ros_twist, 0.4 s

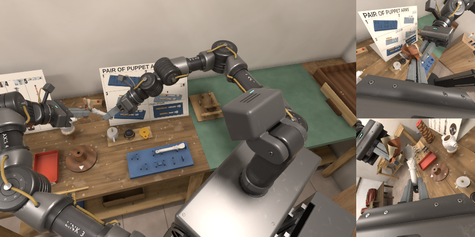R 607 35 299, 34 80 -49, 59 -59 -56, 14. L 642 96 344, -15 -82 -55, -98 6 18, 2. Base. Camera 49 292 1047, 38 -47 -80, -73 -68 5

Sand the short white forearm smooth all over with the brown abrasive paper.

right_twist: {linear: {x: -0.037, y: 0.008, z: 0.161}, angular: {x: 0.71, y: -0.27, z: 0.26}}
right_gripper: {position: 0.000}
left_twist: {linear: {x: -0.044, y: 0.029, z: 0.170}, angular: {x: -0.51, y: -1.10, z: -0.48}}
left_gripper: {position: 0.000}
cmd_vel: {linear: {x: 0.000, y: 0.000}, angular: {z: 0.000}}
